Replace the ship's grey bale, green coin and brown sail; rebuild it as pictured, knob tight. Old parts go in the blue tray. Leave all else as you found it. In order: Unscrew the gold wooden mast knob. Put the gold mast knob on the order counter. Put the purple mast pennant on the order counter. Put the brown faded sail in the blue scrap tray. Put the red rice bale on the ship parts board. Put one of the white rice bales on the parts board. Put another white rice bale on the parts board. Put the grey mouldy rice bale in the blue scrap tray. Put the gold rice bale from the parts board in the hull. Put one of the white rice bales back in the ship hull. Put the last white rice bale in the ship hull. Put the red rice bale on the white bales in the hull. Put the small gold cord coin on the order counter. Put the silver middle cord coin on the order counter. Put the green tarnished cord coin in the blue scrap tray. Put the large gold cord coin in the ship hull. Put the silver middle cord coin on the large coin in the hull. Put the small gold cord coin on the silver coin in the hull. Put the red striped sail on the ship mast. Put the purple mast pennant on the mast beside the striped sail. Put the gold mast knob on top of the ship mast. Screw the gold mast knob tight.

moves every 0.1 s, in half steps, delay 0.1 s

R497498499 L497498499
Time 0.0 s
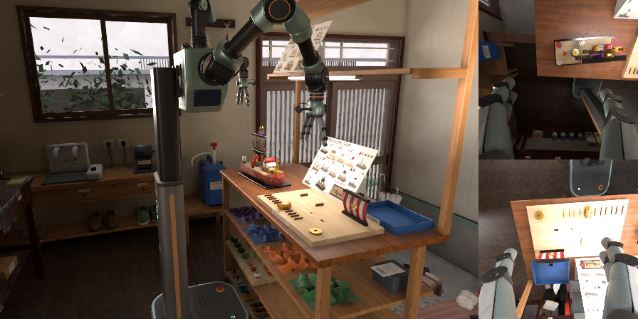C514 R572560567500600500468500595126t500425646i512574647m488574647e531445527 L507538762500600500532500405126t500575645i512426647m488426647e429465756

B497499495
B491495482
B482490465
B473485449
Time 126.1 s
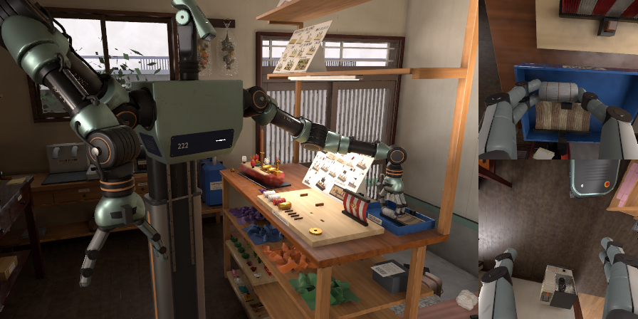C514 R444590396500600500579500561126t500425646i512574647m488574647e393475422 L651637563500600500466500594051t500535645i512466646m488466647e575562582

L498540501
L498526501
L496512501
hold
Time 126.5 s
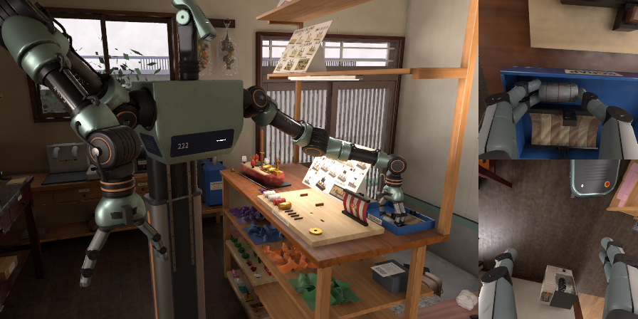C514 R444590396500600500579500561126t500425646i512574647m488574647e393475422 L651643563500600500466500594051t500535645i512466646m488466646e575565577

L496498501502502499500
hold
L498498501500500500500
Lt500491498i500507499m500506499
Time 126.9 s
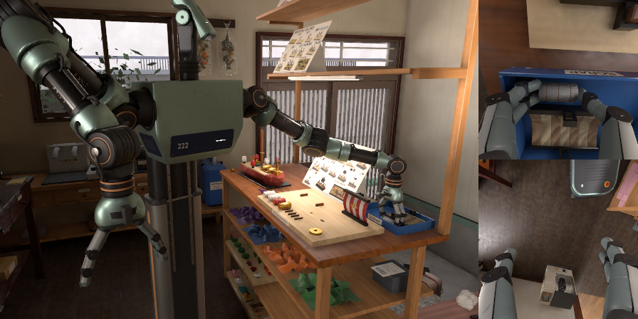C514 R444590396500600500579500561126t500425646i512574647m488574647e393475422 L651643563500600500466500594051t500535645i512467646m488467646e575565577

Lt500497500i500502500m500502500
Lt500501500i500499500m500499500
Lt500502500i500498500m500498500
Lt500503500i500497500m500497500
Lt500504500i500496500m500496500
Lt500505500i500495500m500495500
hold
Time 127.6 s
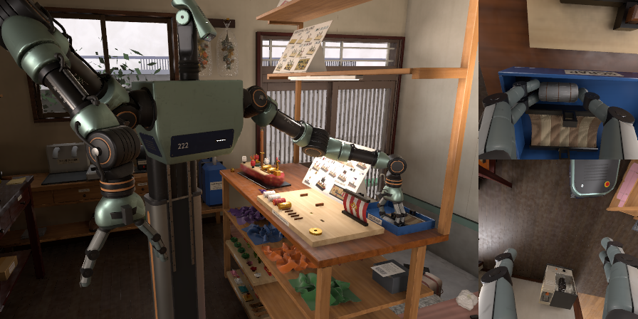C514 R444590396500600500579500561126t500425646i512574647m488574647e393475422 L651643563500600500466500594059t500539646i512463647m488463647e575565577

Li500497500m500497500
hold
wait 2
L498494501
L498474501
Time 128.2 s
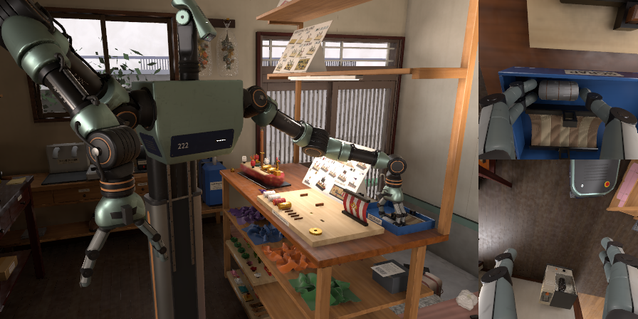C514 R444590396500600500579500561126t500425646i512574647m488574647e393475422 L651643563500600500466500594066t500542646i512459647m488459647e575565577

L496454499
L490450482501496502500
L482456460502492506500
L471464434504488507500
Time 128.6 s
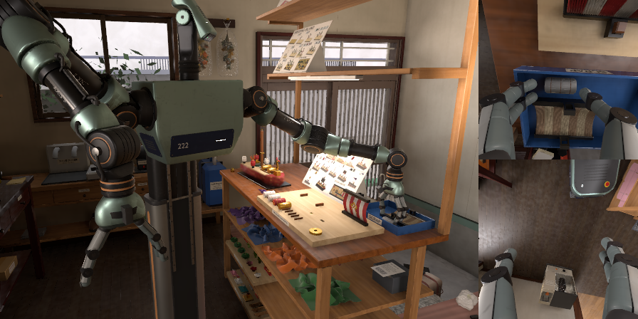C514 R444590396500600500579500561126t500425646i512574647m488574647e393475422 L649635559498600501464498593066t500542646i512459647m488459647e575562581

L462470413504484507500
L455474405504482505500
L448476403501484504500
L443478405501484502500
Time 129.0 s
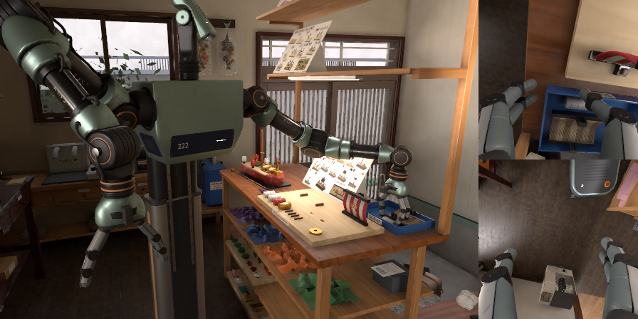C514 R444590396500600500579500561126t500425646i512574647m488574647e393475422 L641629540495600503453494588066t500542646i512459647m488459647e574567576

L440480410498484501500
L436484410498482501500
L433486413497482499500
L431488415497482497500
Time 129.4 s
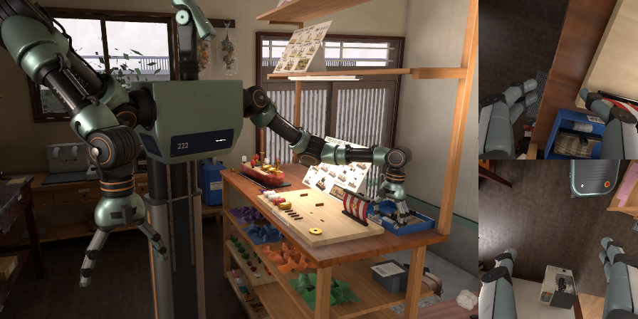C514 R444590396500600500579500561126t500425646i512574647m488574647e393475422 L628626521495600502443495582066t500542646i512459647m488459647e570574571

L434490423495484497500
L447492438495486497500
L461492454495490497500
L479494475
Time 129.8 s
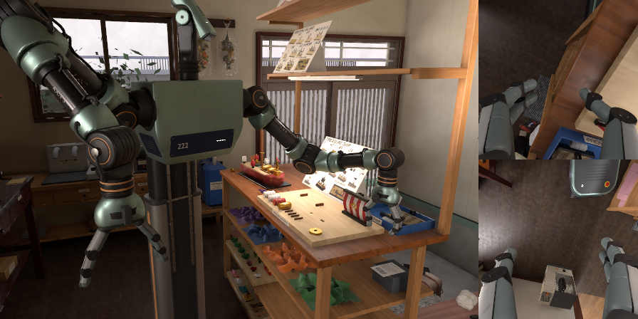C514 R443590396500600500579500561126t500425646i512574647m488574647e393475422 L617624507498600499434499575066t500542646i512459647m488459647e566580566

hold
hold
hold
hold
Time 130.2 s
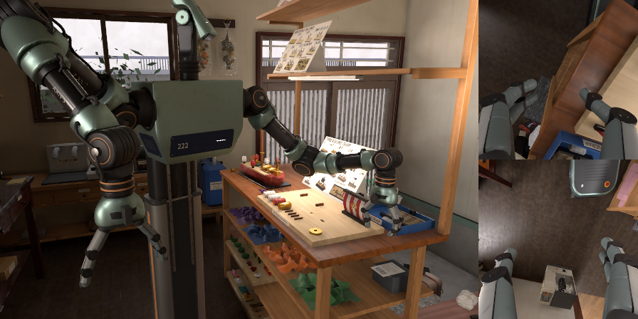C514 R444590396500600500579500561126t500425646i512574647m488574647e393475422 L616624506497600498434500575066t500542646i512459647m488459647e565581566

hold
L501498502
hold
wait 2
B498500502
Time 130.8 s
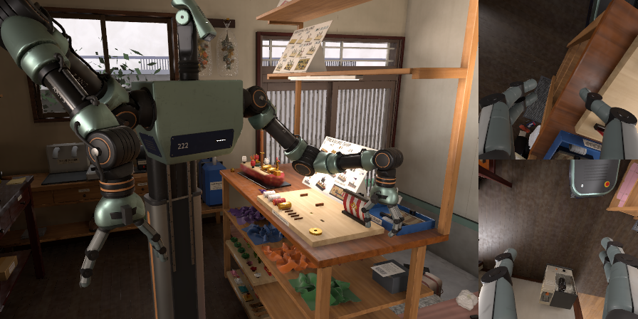C514 R444590396500600500579500561126t500425646i512574647m488574647e393475422 L616624506497600498434500575066t500542646i512459647m488459647e565580566

B490500509
B479500518
B468499528
B458498537
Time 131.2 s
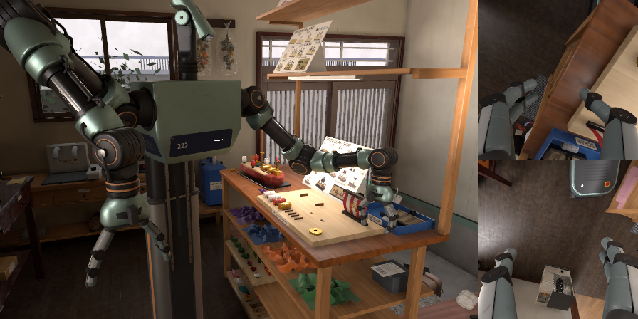C514 R446590401500600501576500565126t500425646i512574647m488574647e393475425 L613625519497600498431499572066t500542646i512459647m488459647e559580577

B449497545
B442497551
L499500498 B436496557
B433496559
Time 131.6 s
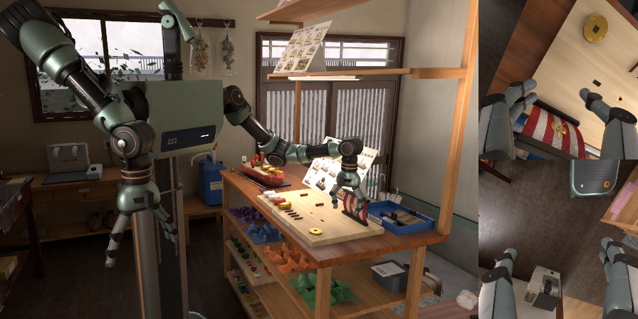C514 R448590419500600500566500575126t500425646i512574647m488574647e394475435 L596624560498600498421500561066t500542646i512459647m488459647e536580609

B430496562
B431496562
B432495561
B436495557
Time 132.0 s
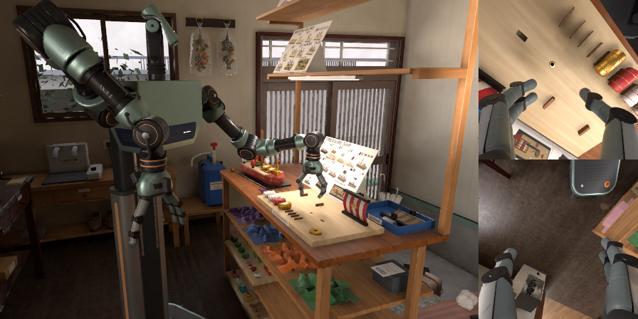C514 R449589442500600500552500586126t500425646i512574647m488574647e392475447 L570624608498600497411500546066t500542646i512459647m488459647e501580644

B442496552
B449498545
B458499537
B468499529
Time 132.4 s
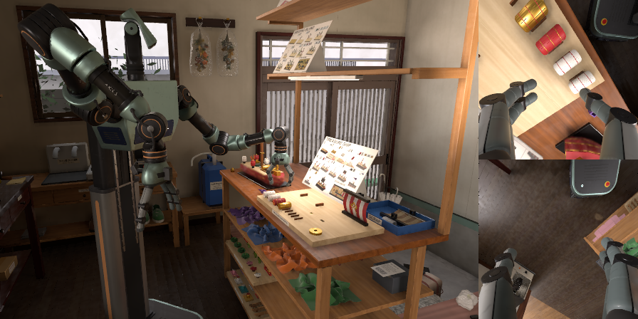C514 R446590459500600500540500592126t500425646i512574647m488574647e390475457 L543624639499600497406500534066t500542646i512459647m488459647e470581666

B479499519
B489500510
R500500500
hold
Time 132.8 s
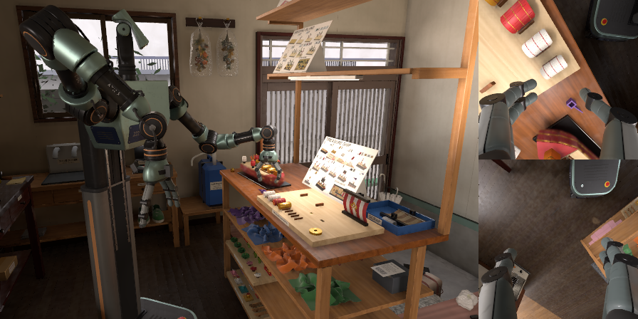C514 R445589463500600500536500593126t500425646i512574647m488574647e389475459 L535624647499600497405500530066t500542646i512459647m488459647e461581671

hold
hold
hold
hold
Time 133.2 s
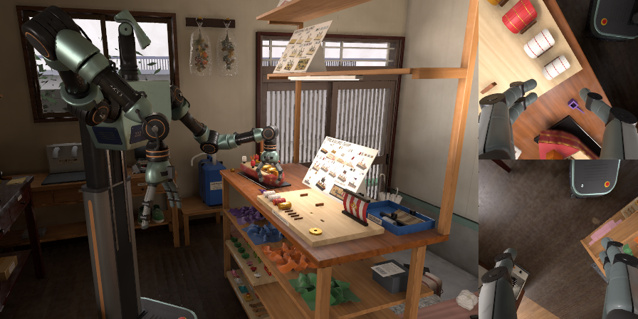C514 R446590463500600500536500593126t500425646i512574647m488574647e389475459 L536624647499600497405500530066t500542646i512459647m488459647e462580671

hold
hold
hold
hold
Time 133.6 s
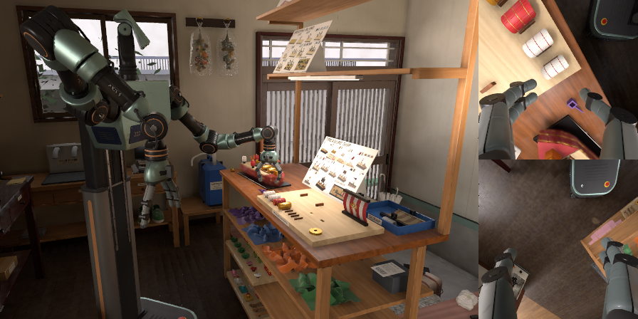C514 R445590463500600500536500593126t500425646i512574647m488574647e389475459 L536624647499600497405500530066t500542646i512459647m488459647e462581671

L502496482500492500500
L508496461500484500500
L516496435502474499500
L523494418502468499500
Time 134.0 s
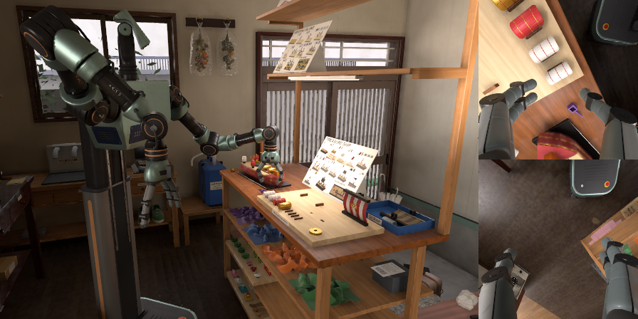C514 R445590463500600500536500593126t500425646i512574647m488574647e389475459 L538624640499600497402500520066t500542646i512459647m488459647e464583663

L526494409502466499500
L526496407502466499500
L525500405502464499500
L525504405502464499500
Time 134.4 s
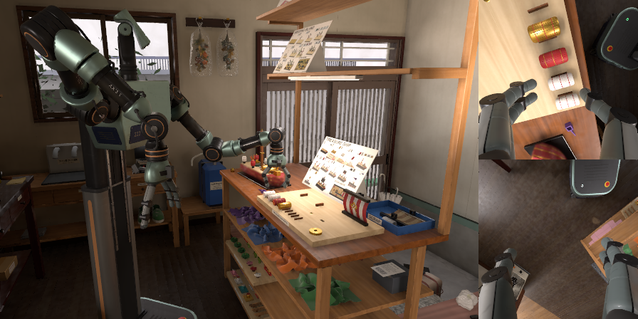C514 R445590463500600500536500593126t500425646i512574647m488574647e389475459 L544624620499600498400499494066t500542646i512459647m488459647e470585642

L524510409502466499500
L522512416502468499500
L517512439501474497500
L511510463501482497500
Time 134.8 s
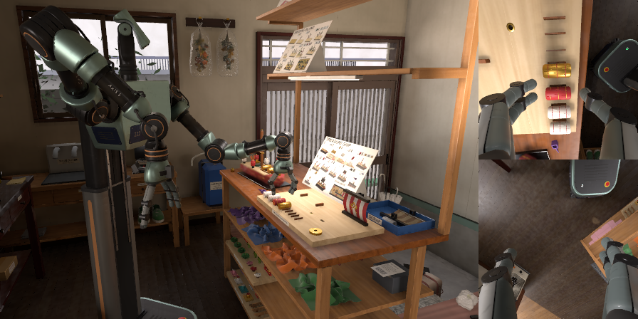C514 R445590463500600500536500593126t500425646i512574647m488574647e389475459 L549627602499600500404499472066t500542646i512459647m488459647e474582626

L503506484
hold
hold
hold
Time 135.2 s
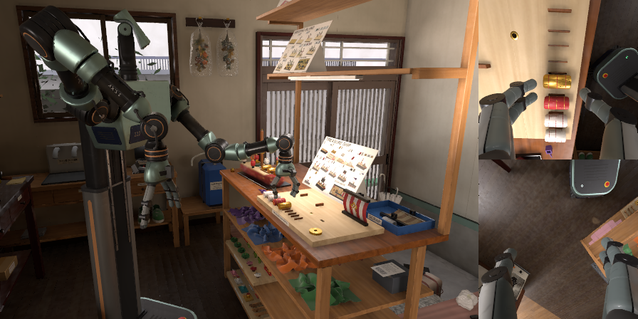C514 R445590463500600500536500593126t500425646i512574647m488574647e389475459 L549628600500600500405500468066t500542646i512459647m488459647e474582624

L499522504500498500500
L502546506500496500500
L499556504
L499546503
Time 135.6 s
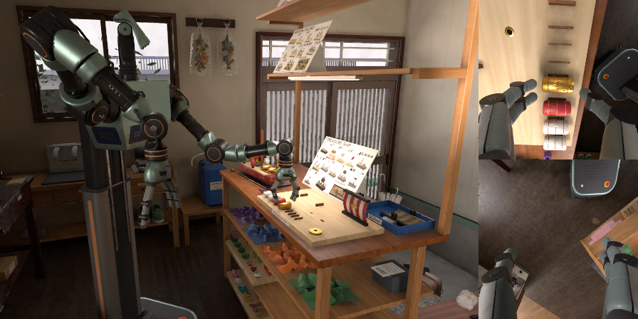C514 R445590463500600500536500593126t500425646i512574647m488574647e389475459 L550635601500600500406500466066t500542646i512459647m488459647e474582624

L498528501
hold
L498498501
hold
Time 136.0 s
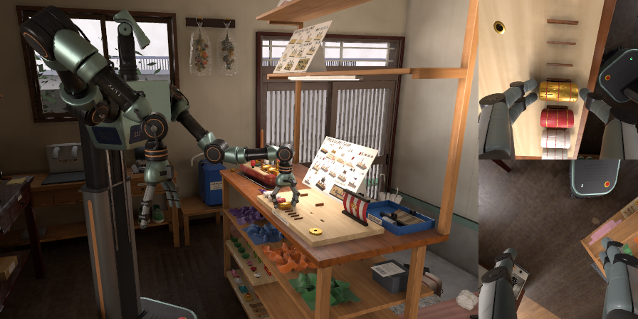C514 R445590463500600500536500593126t500425646i512574647m488574647e389475459 L550639601500600500406500467066t500542646i512459647m488459647e473583624

Lt500496500i500504500m500504500
Lt500495500i500505500m500505500
Lt500495500i500505500m500505500
Lt500495500i500505500m500505500
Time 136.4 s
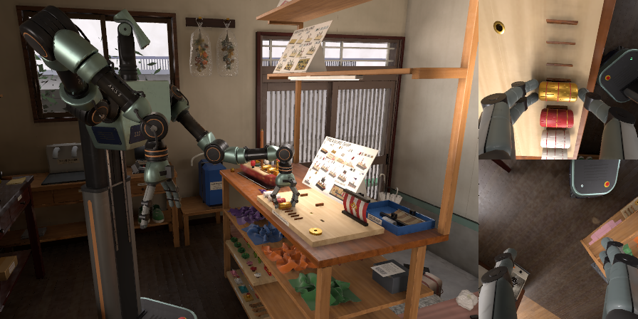C514 R445590463500600500536500593126t500425646i512574647m488574647e389475459 L550639601500600500406500467058t500538646i512463647m488463647e473583624

Lt500495500i500505500m500505500
Lt500495500i500505500m500505500
Lt500498500i500501500m500501500
Lt500494498i500504499m500504499
Lt500490498i500507499m500507499
Lt500488497i500509498m500509498
L499494503t500488498
L499476503i500509499m500509499
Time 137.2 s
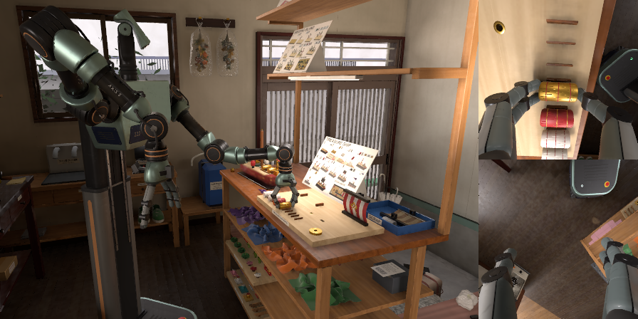C514 R445590463500600500536500593126t500425646i512574647m488574647e389475459 L550639601500600500406500467051t500534645i512466646m488466646e473583624

L497454505497500499500
L497430522496498495500
L494420544495498491500
L493418566494498489500
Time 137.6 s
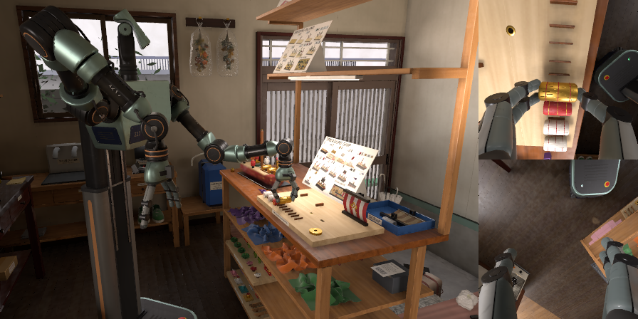C514 R445590463500600500536500593126t500425646i512574647m488574647e389475459 L550628603503600499406502466051t500534645i512466647m488466647e472584629

L492426583493498492500
L493436593494498494500
L493442597496496495500
L489448599496496495500
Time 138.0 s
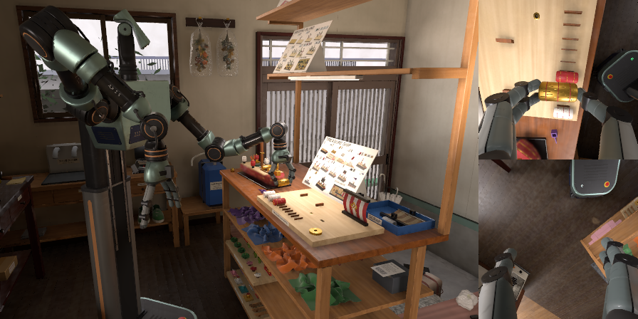C514 R445590463500600500536500593126t500425646i512574647m488574647e389475459 L549614621509599494407507464051t500534645i512466647m488466647e472583649

L490452601496498495500
L490458602497498497500
L492460606
L492466606497498499500
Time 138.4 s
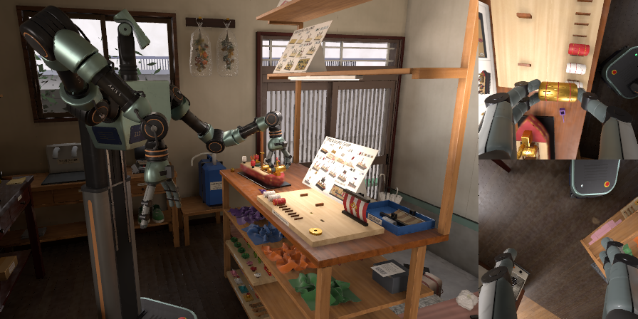C514 R445590463500600500536500593126t500425646i512574647m488574647e389475459 L547604642513599493408509462051t500534645i512466647m488466647e469574672

L490470607500498500500
L488476609501496502500
L490480609
L489486611501498502500
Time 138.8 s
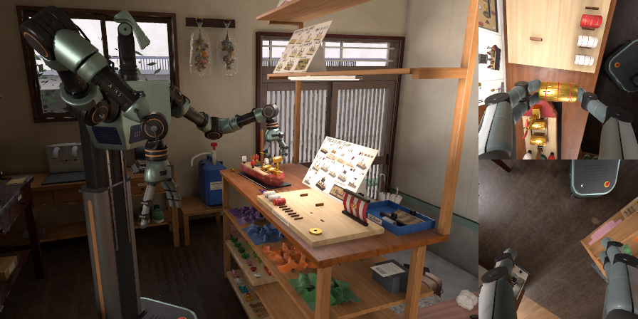C514 R445590463500600500536500593126t500425646i512574647m488574647e389475459 L546599665512599493409508460051t500534645i512466647m488466647e463559691

L490490609501498504500
L490498607501496504500
L489508605504496505500
L490522607506498506500
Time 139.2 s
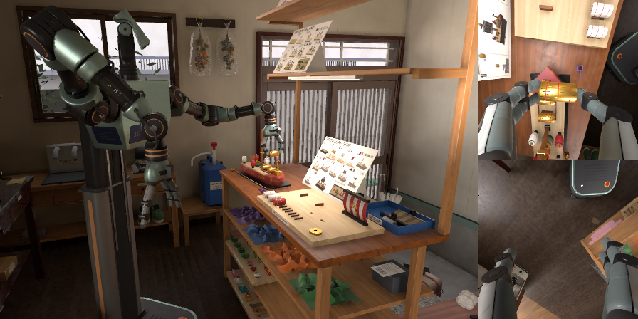C514 R445590463500600500536500593126t500425646i512574647m488574647e389475459 L544598688510599494409506458051t500534645i512466647m488466647e459547699

L491534600504498507500
L491552587505498509500
L493566568507498508500
L494566540507498508500
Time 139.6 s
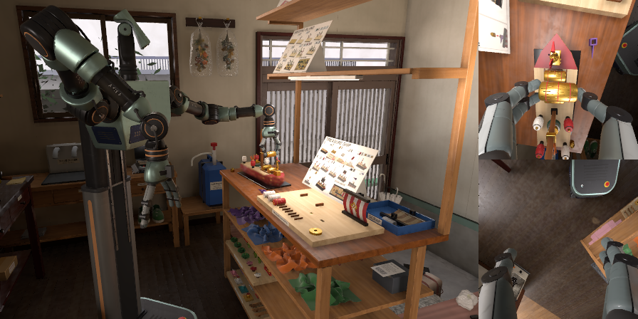C514 R445590463500600500536500593126t500425646i512574647m488574647e389475459 L543607708504600496410502457051t500534645i512466647m488466647e463552695

L497550516506498506500
L499526503
L497506499
hold
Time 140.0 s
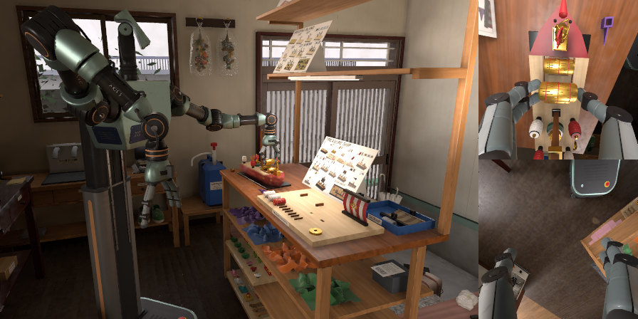C514 R446590463500600500536500593126t500425646i512574647m488574647e389475459 L543616712500600499410500456051t500534645i512466647m488466647e465555691

hold
hold
hold
hold
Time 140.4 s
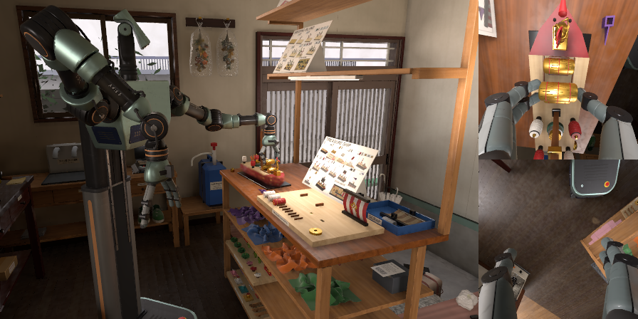C514 R445590463500600500536500593126t500425646i512574647m488574647e389475459 L543616712500600500410500456051t500534645i512466647m488466647e465555691

L497498497
hold
hold
hold
L497514503
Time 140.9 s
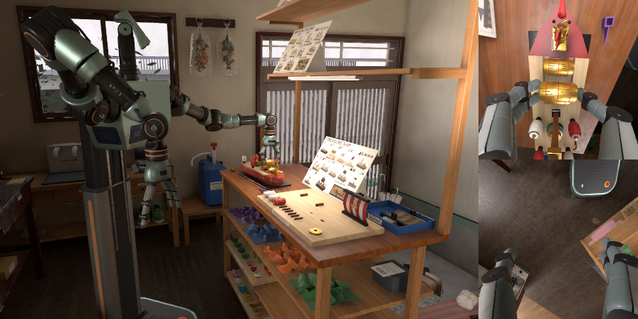C514 R445590463500600500536500593126t500425646i512574647m488574647e389475459 L543616711500600500410500456051t500534645i512466647m488466647e465555691

L497530505500498500500
L497538503
L498534501
L497528499
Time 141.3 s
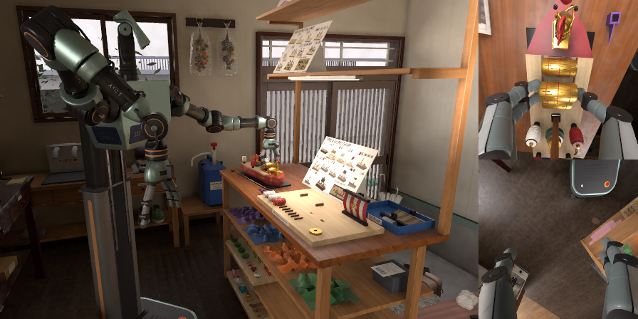C514 R445590463500600500536500593126t500425646i512574647m488574647e389475459 L542623712500600500410500456051t500534645i512466647m488466647e466558689

L497516499
L496506499
hold
L497498499
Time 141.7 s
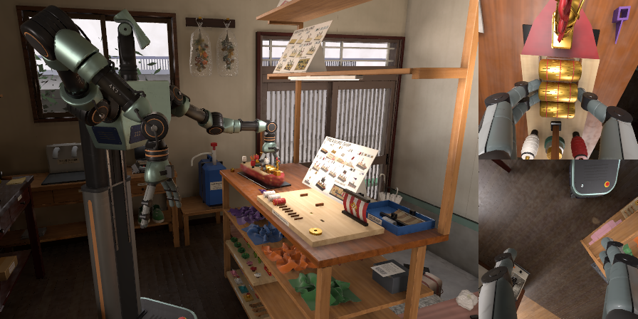C514 R445590463500600500536500593126t500425646i512574647m488574647e389475459 L542626712500600500410500456051t500534645i512466647m488466647e467559688

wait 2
Lt500492499i500507499m500507499
Lt500497500i500502500m500503500
Lt500501500i500499500m500499500
Lt500502500i500498500m500498500
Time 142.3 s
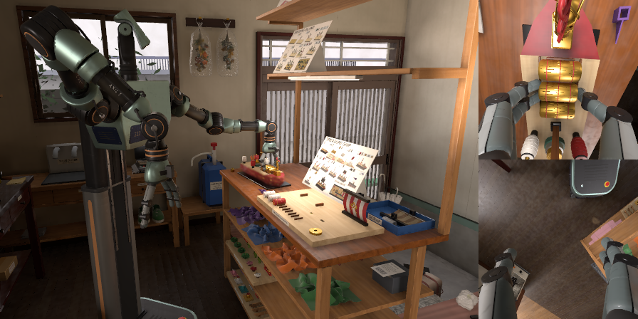C514 R445590463500600500536500593126t500425646i512574647m488574647e389475459 L543626712500600500410500456054t500536646i512465647m488465647e467559688

Lt500503500i500496500m500496500
Lt500504500i500496500m500495500
Lt500505500i500495500m500495500
hold
hold
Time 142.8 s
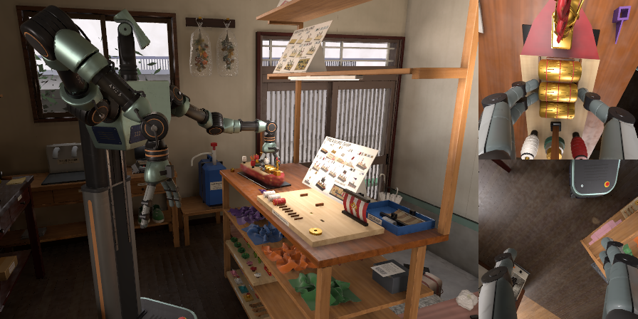C514 R445590463500600500536500593126t500425646i512574647m488574647e389475459 L542626712500600500410500456063t500540646i512461647m488460647e467559688

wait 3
L497494499
L497474499
L493450498501500502500
L482432489503502508500
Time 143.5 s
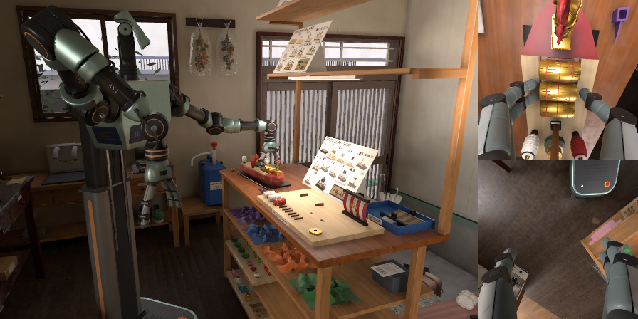C514 R446590463500600500536500593126t500425646i512574647m488574647e389475459 L543623712500600500410500456065t500542646i512459647m488459647e466558689

L469430477506502511500
L449446456507504515500
L432470436507504515500
L426490419505504515500
